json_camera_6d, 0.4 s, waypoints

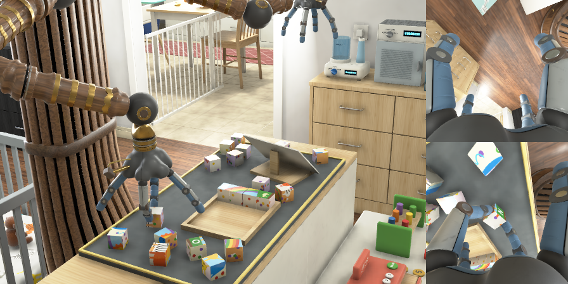R -163 180 1552, 4 93 38, 11 -38 92, 36, tips 0 -28 179, 136 0 166, 0 28 179, -131 0 169. L 402 -454 2464, 4 93 37, -39 36 -85, 195, tips 0 110 179, 110 0 179, 0 -110 179, -110 0 179. Base. Camera 801, -4 -93 -37
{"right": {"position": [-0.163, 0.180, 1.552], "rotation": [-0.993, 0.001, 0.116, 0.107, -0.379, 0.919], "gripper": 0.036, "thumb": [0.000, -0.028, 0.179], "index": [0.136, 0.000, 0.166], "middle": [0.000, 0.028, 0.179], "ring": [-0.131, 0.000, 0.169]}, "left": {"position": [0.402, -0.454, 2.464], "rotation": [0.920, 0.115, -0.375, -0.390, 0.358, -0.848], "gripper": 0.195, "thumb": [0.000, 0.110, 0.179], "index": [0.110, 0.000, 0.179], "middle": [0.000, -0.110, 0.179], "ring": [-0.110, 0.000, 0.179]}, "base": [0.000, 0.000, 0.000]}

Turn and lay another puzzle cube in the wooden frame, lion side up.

{"right": {"position": [-0.103, 0.168, 1.574], "rotation": [-0.875, -0.128, 0.467, 0.481, -0.348, 0.805], "gripper": 0.022, "thumb": [0.000, -0.024, 0.178], "index": [0.132, 0.000, 0.169], "middle": [0.000, 0.023, 0.177], "ring": [-0.131, 0.000, 0.169]}, "left": {"position": [0.403, -0.454, 2.464], "rotation": [0.920, 0.114, -0.376, -0.391, 0.358, -0.848], "gripper": 0.195, "thumb": [0.000, 0.110, 0.179], "index": [0.110, 0.000, 0.179], "middle": [0.000, -0.110, 0.179], "ring": [-0.110, 0.000, 0.179]}, "base": [0.000, 0.000, 0.000]}
